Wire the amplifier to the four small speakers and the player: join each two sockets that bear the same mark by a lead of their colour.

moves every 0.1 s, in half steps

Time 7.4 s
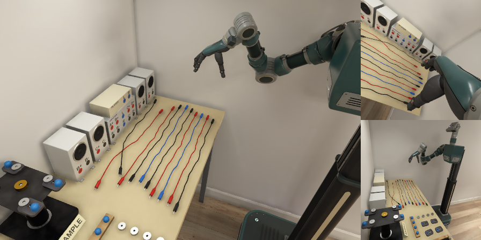C537 R534608480500600500409500540096t515488623i521606624m504606625r487607622l472604602e603617506

R501500497
Rm500498500
Ri498500500m500481499r500489501l500498501
Ri496500500m500456485r500458494l502476507
Ri495500500m502444462r502436467l506446496
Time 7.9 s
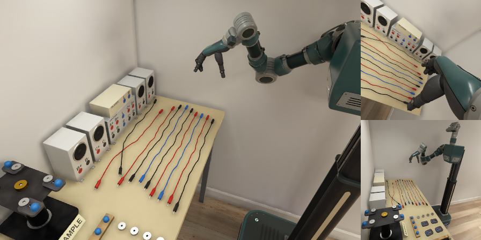C537 R534608480500600500409500540087t515488623i518605624m504574618r487579621l473590608e603617506

Rm502458456r503448447l507438468
Ri498500500m502481468r502475456l504461454
Rl502488462
R501498496m500498493
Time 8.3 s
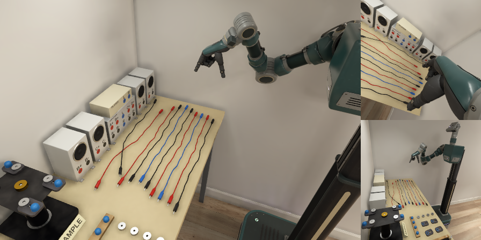C537 R534608480500600500409500540072t515488623i516605624m506544579r490539571l478539563e603617506

Ri499499500m500500495r500501495l501500494
R501496497t500506501i499494501
R501494497t500511501i500489501l500500499e499492509
Rt500512501i500486498e499490511
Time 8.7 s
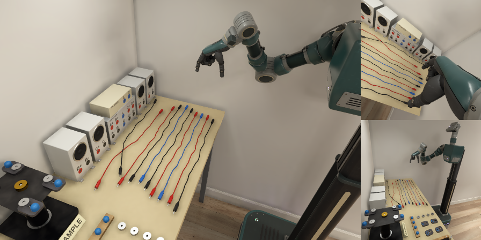C537 R534607480500600500409500540059t515496624i515596625m506544574r490540567l479539560e603617506

Rt500511499i500487493
Rt500511494i500487486
Rt500513486i501488485
Rt500511484i501489490
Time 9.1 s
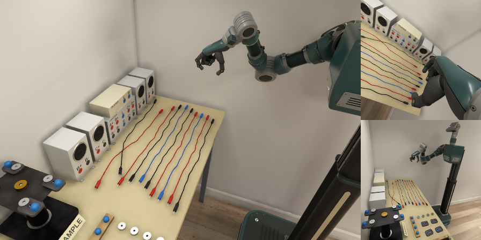C537 R534608480500600500409500540034t516512616i516578610m506544574r490540567l479539560e603616507

Rt501509488i502490496
R503498495t501510494i501491499
Rt501510498i501494500
R503498495t501511499i500495500
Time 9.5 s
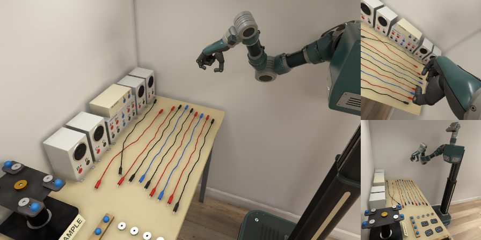C537 R534607479500600500409500540018t517523607i517568608m506544574r490540567l479539560e603616507

R503498495t500499499i500498499r500500499
Rt500499499i501496498m500500498r500500498l500500498
Rt500498500i500498500m501500500r500500499l501500500
Rt500502500m500500501
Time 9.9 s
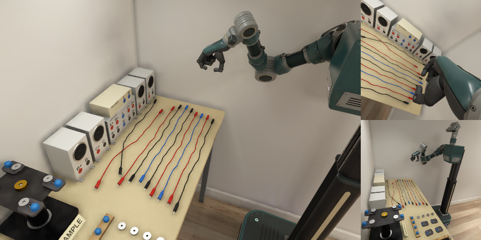C537 R534607479500600500409500540015t517524606i518565607m506543573r490540565l479539559e603616507

R501498497t501504500r500500501l500500501
R501488497t501505500e502484506
R501472497t500502500i500497499m500500499e502468506
R501458497t500505498i501493497m500500497r500500497l500501498e501456504
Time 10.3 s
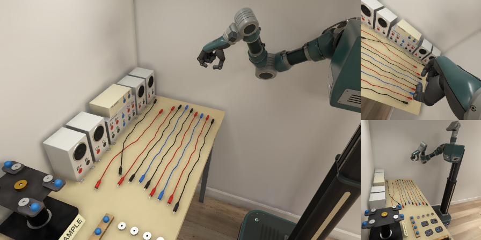C537 R534604479500600500409500540011t517528606i518564608m506543574r490540566l478539560e603613507

R501460496t500499500i500499500m500501500r500500499l501500500e503460501
R501472496t500501501i500502501m500500501r500500501e503470501
Rt500499501r500500502
Rr500500501
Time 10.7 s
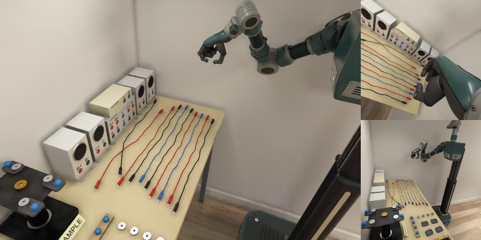C537 R534599479500600500409500540010t517529606i518564608m506543574r490540566l479539560e603607508

hold
hold
hold
B501501502
B506504509
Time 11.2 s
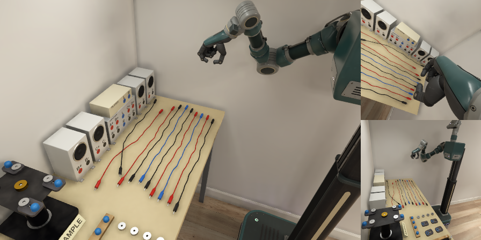C537 R534599479500600500408500540010t517529606i518564608m506543574r490540566l479539560e603607507

B514508522
B523514536
B530519550
B536524560
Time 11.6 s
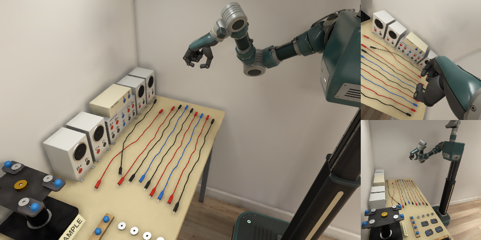C537 R516599464500600500405500530010t517529606i518564608m506543574r490540566l479539560e585607501

B541528568
R504498497 B545531574
B547533579
B548533581
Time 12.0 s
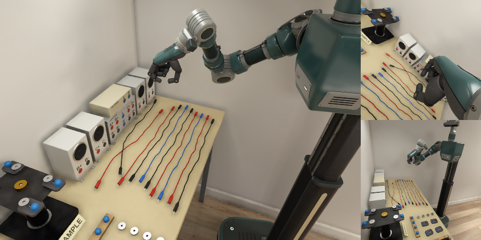C537 R487599430500600500400500509010t517529606i518565608m506543574r490540566l479539560e548607482

B548533580
B546531577
B542529571
B537526564
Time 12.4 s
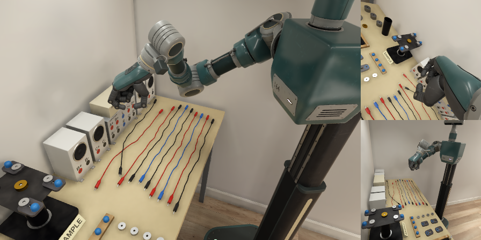C537 R466599390500600500401500487010t517529606i518565608m506543574r490540566l479539560e513607453

B532522554
B526516543
B518511529
B510506516
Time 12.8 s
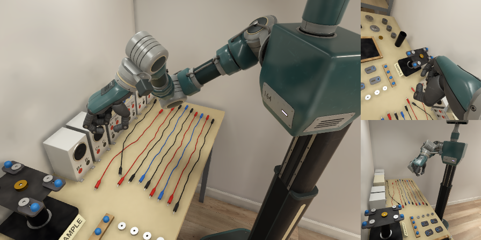C537 R458599367500600500403500476010t517529606i518565608m506543574r490540566l479539560e497607433

hold
hold
hold
hold
